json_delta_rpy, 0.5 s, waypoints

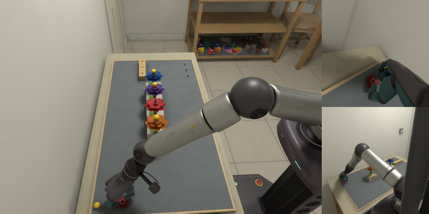R 737 109 23, 0 0 -100, 87 50 0, 14, tips 17 26 106, 18 66 107, 7 43 74, -10 40 66, -21 39 59. Base. Camera 630 415 819, -5 -69 -72, -100 6 2

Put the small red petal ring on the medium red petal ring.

{"arm": {"position": {"x": -1.0, "y": -0.4, "z": -9.0}, "rotation": {"roll": -0.1, "pitch": -0.1, "yaw": 0.2}, "grip": 0.09, "thumb": {"thumb_x": 0.0, "thumb_y": 4.0, "thumb_z": -1.2}, "index": {"index_x": 0.1, "index_y": -4.8, "index_z": -1.1}, "middle": {"middle_x": 0.0, "middle_y": -0.1, "middle_z": -2.5}, "ring": {"ring_x": 0.1, "ring_y": 0.6, "ring_z": -3.3}, "little": {"little_x": -0.2, "little_y": 0.0, "little_z": -1.6}}, "base": {"forward": 0.0, "left": -0.1, "turn_left": 0.0}}
